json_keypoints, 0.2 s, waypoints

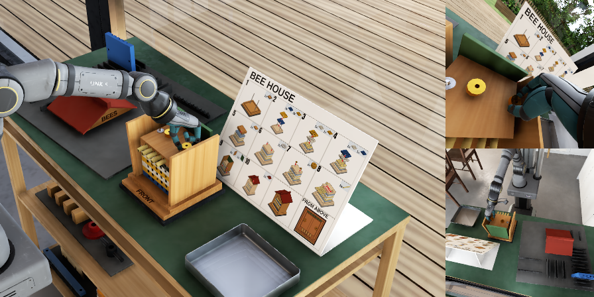R 570 -81 170, -1 0 -100, 91 -42 -1, 9, tips 15 25 104, 13 55 105, 5 37 59. Base. Camera -183 -1114 1131, 51 61 -60, 77 -64 1
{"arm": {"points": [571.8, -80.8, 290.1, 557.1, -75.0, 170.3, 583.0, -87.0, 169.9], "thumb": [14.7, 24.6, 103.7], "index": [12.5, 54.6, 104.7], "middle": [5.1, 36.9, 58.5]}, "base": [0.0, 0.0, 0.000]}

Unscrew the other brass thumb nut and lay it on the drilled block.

{"arm": {"points": [571.1, -81.6, 289.8, 560.1, -82.5, 169.9, 580.0, -80.9, 169.7], "thumb": [14.9, 45.7, 95.3], "index": [16.2, 32.7, 95.9], "middle": [5.1, 36.9, 55.8]}, "base": [0.1, 0.1, 0.000]}
